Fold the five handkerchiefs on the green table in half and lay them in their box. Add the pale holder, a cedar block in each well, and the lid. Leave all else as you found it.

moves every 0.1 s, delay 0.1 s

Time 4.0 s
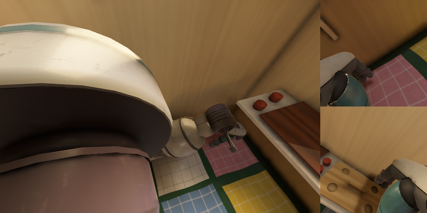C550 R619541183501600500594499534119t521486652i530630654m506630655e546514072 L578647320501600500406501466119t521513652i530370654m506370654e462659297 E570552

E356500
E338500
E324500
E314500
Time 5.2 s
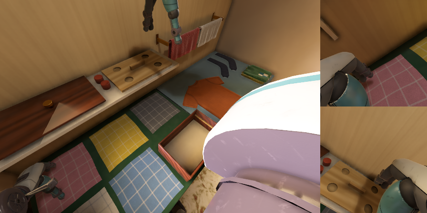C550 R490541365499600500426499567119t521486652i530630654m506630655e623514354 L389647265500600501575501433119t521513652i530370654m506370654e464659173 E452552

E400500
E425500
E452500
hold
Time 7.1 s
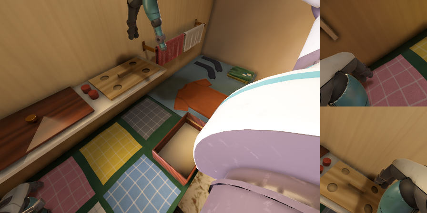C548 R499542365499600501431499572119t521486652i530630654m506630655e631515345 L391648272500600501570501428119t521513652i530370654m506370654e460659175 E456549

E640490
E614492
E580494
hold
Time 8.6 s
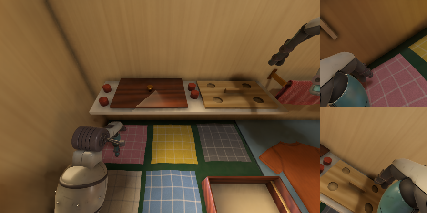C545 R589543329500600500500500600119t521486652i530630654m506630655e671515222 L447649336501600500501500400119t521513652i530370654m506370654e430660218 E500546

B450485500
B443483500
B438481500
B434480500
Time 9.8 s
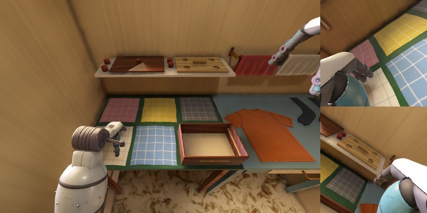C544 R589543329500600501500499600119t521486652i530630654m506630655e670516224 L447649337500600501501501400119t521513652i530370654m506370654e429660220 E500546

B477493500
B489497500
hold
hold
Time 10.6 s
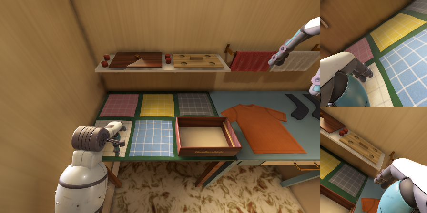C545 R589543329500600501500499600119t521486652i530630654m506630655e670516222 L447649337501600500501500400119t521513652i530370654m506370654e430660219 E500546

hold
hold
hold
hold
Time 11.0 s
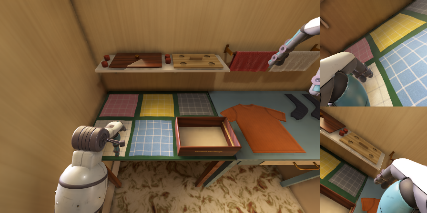C544 R589543329500600501500499600119t521486652i530630654m506630655e670516223 L447649337501600501501501400119t521513652i530370654m506370654e430660219 E500546

hold
R501501500
R502503502
R503506503500501501500
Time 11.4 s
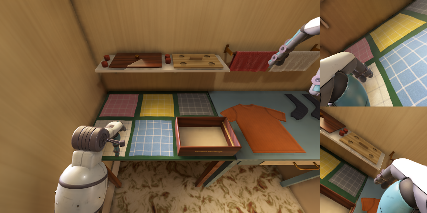C544 R590543329500600501500499600119t521486652i530630654m506630655e670516223 L447649337501600501501501400119t521513652i530370654m506370654e430660220 E500546

R504508504
R505512505500501501500
R506515506499502501500
R507518508499502501500
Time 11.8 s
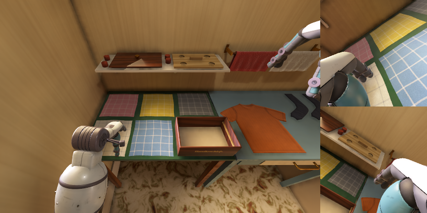C544 R591546330499600501501499600119t521486652i530630654m506630655e671521224 L447649337501600501501501400119t521513652i530370654m506370654e430660219 E500546

R507521509499502501500
R506524510499502501500
R505527510499502501500
R503529511499502501500e501536513 Le500500500
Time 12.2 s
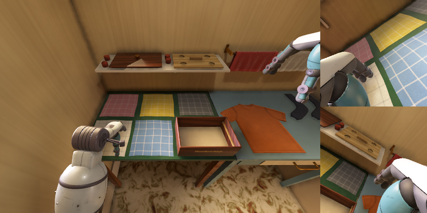C544 R594554334497600499504501600119t521486652i530630654m506630655e672531228 L447649337501600500501500400119t521513652i530370654m506370654e430660219 E500546

R501533512499502502500e499540515
R499534513498502502500e498538516
R496537514498502501500e497542518
R492537515499501501500e493543521
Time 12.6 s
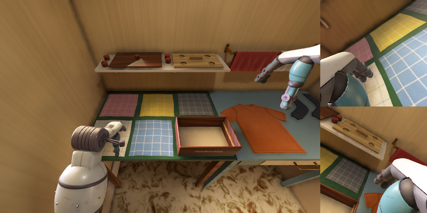C544 R594567338494600497507503600119t521486652i530630654m506630655e672546233 L447649336501600500501500400119t521513652i530370654m506370654e429660219 E500546

R487541514498501501500
R483540514
R480539514499500500500
R475539514498499500500
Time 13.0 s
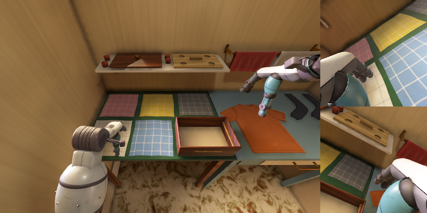C544 R590583344492600495508506599119t521486652i530630654m506630655e669564242 L447649337500600500501500400119t521513652i530370654m506370654e429660219 E500546

R471539513
R466537513499499500500
R463535512500498499500
R460532511500497499500
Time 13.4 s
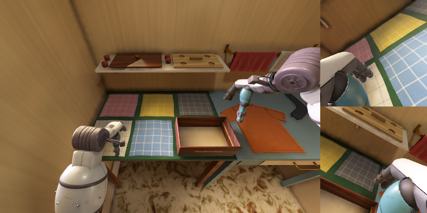C544 R578599350492599492507508599119t521486652i530630654m506630655e661581254 L447649337500600500501500400119t521513652i530370654m506370654e429660219 E500546

R458530509500497499500
R456527508500497499500
R454524507501497499500
R453521506501497498500
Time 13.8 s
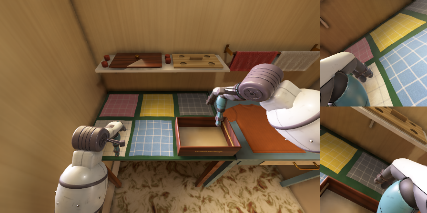C544 R562611354493599492504509600119t521486652i530630654m506630655e650596266 L447649337500600500501500400119t521513652i530370654m506370654e429660219 E500546

R454518504502496498500
R454515502502496498500
R456513501502496499500
R458510500502497499500
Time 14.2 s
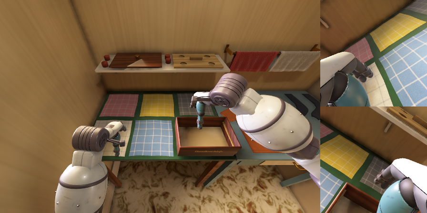C544 R543619356496600493499507600119t521486652i530630654m506630655e637607277 L447649337500600500501500400119t521513652i530370654m506370654e430660219 E500546

R461508499503497499500
R463506498503497499500
R466505497502497499500
R470503498502497499500e479507515
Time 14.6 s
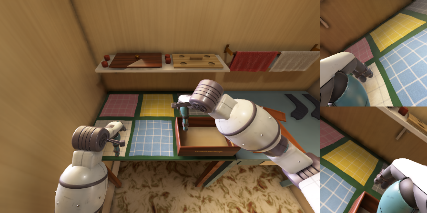C544 R527622356498600496495503600119t521486652i530630654m506630655e625614285 L447649337500600500501500400119t521513652i530370654m506370654e430660219 E500546

R474502498502497499500e483504513
R479502498
R483501497501499500500
R488501498501499500500
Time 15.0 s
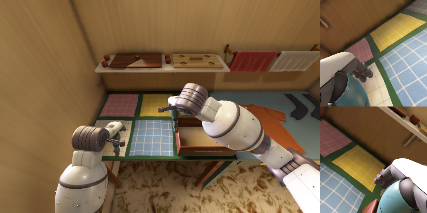C544 R516623355500600499491501600119t521486652i530630654m506630655e617616290 L447649337500600501501501400119t521513652i530370654m506370654e430660219 E500546

R492500499501499500500
R496500500
hold
hold
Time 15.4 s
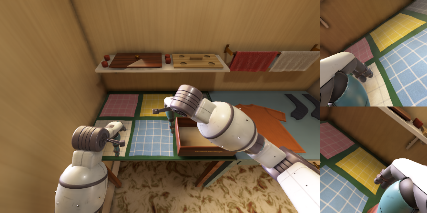C544 R512623354500600500490500600119t521486652i530630654m506630655e614618292 L447649337501600501501501400119t521513652i530370654m506370654e430660219 E500546

R500503500t500502501i500498501m500498500 L502501501t500498501i500502501m500502500e494500502
R500506500t500505501i500495501m500494500 L503501503t500495501i500505501m500506500e488499503
R500510500500501500500t500508501i500492501m500491500 L505502505t500492501i500508501m500509500e486498505
R500511500t500510501i500491500m500490500 L507502507t500490501i500509500m500510500e487497507
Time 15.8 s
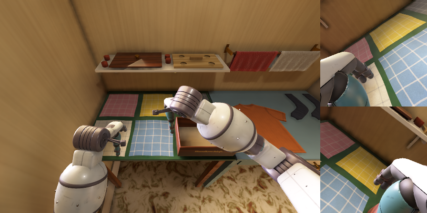C544 R512625354500600500490500600115t522490653i530625655m506626654e614618291 L448649337500600501501501400115t522510653i530375655m506374654e427660220 E500546

R499515500500501500500t500510500i500490500m500490500 L508505507t500490500i500510500m500510500e487497507
R499516500500501500500t500511500i500490500m500489500 L508504508t500489500i500510500m500511500e488497508
R499516500500501500500t500511500i500490500m500489500 L508504508t500489500i500510500m500511500e489497509
R499515500500501500500t500511500i500489500m500489500 L508503509t500489500i500511500m500511500e490498509
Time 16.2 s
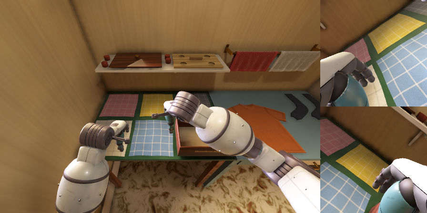C544 R512631355500600500492500600089t522503653i530612655m506613654e614620289 L451651341500600500501500400089t522497653i530388655m506387654e422659223 E500546

R499516500500502500500t500511500i500489500m500489500 L509504508t500489500i500511500m500511500e496499509
R499515500t500510500i500489500m500489500 L509504508t500490500i500511500m500511500
R500516499500501500500t500510500i500490500m500490500 L509504508t500490500i500510500m500506500
R500515500501501500500t500502500i500495500m500495500 L508503509t500498500i500505500m500505500
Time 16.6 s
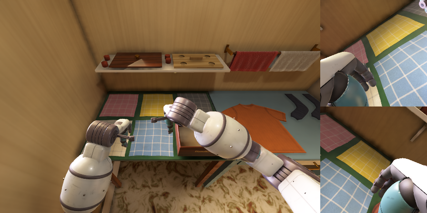C544 R512637354500600500494500600062t522516653i530599655m506599655e614622286 L455652344501600500501500400062t522484653i530401655m506401655e420658226 E500546

R499516500t500502500i500497500m500497500 L509504508t500498500i500503500m500504500
R499516500500502500500t500498500m500499500 L509504508t500502500m499500500
R499515500t500505499i500495499m500498499 L509504508t500494499i500505499m500501499
R499515500t500501500i500499500m500499500e501503495 L508504509t500499500i500501500m500501500
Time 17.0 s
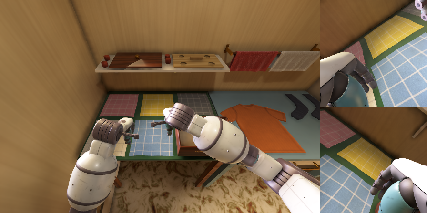C544 R511643354500600500496500600056t522518653i530594655m506595654e614624284 L458654347501600500501500400056t522481653i530406655m506404654e423659229 E500546

R499516500500501500500t500502500i500499500e502502495 L509504508t500498500i500501500m500501500e499499509
R500516500500502500500t500501500i500502500 L509503508i500498500m500501500e492497510
R499516500 L508504508m500501500e489496511
R499515500 L508504508500501500500e491497511
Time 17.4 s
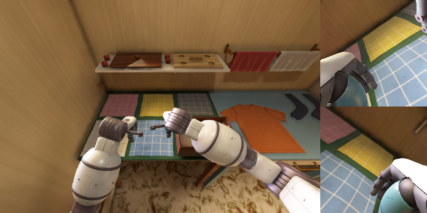C544 R511650354500600500498500600052t522521653i530593654m506594654e613626282 L462655351500600500501500400053t522479653i530407654m506405654e423658233 E500546

R499515500501501500500 L507504508e497498509
R500514500 L507503507500500500500e502499507
R500511500500501500500 L506503505
R500508500500501500500 L505502504
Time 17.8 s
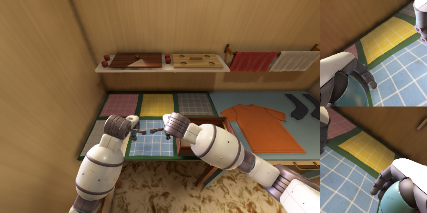C544 R511655355500600500499500600052t522522653i530594654m506594654e613628279 L465657354500600500500500400053t522479653i530406654m506406654e421658237 E500546

hold
hold
R500500500
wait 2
R500504500 L500504501
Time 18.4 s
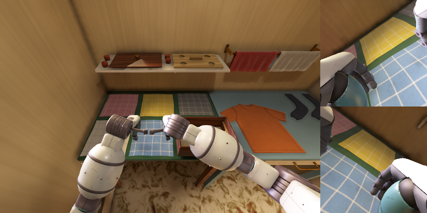C544 R511657355500600500500500600052t522522653i530594654m506594654e613628279 L466657354500600500500500400053t522479653i530406654m506406654e422658237 E500546

R500508500 L500509501
R500512500501500500500 L500512501501500500500
R499511500 L500511501
R500511500501500500500 L501511501
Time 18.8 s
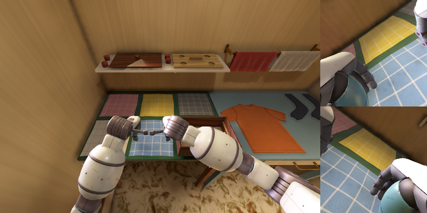C544 R511660355500600501500499600052t522522653i530594654m506594654e613629277 L466660355500600501500501400052t522479653i530406654m506406654e422658236 E500546

R500510500 L501510501501500500500
R500507500 L500507501
hold
hold
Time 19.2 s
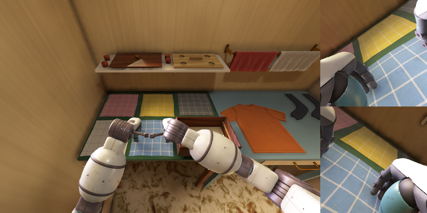C544 R511664355500600502500498600052t522522653i530594654m506594654e613630276 L466664355500600502500502400052t522479653i530406654m506406654e422658234 E500546

R500500500
hold
R500501500 L500501500
R500503500 L500503500
R500504500 L500504500
hold
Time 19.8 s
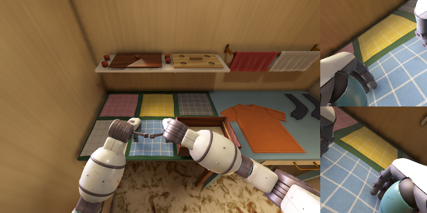C544 R511664355500600502500498600052t522522653i530594654m506594654e613630275 L466664355500600502500502400052t522479653i530406654m506406654e422658233 E500546

hold
hold
R500502500 L500502500
R500503500 L500503500
R500503500 L500503500
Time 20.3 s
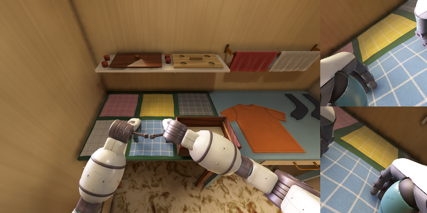C544 R511665355500600502500498600052t522522653i530594654m506594654e613631275 L466665355500600502500502400052t522479653i530406654m506406654e422658233 E500546

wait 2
Lt500499500
hold
R500501500 L500501500
R500502500 L500503500t499499500
R500503500
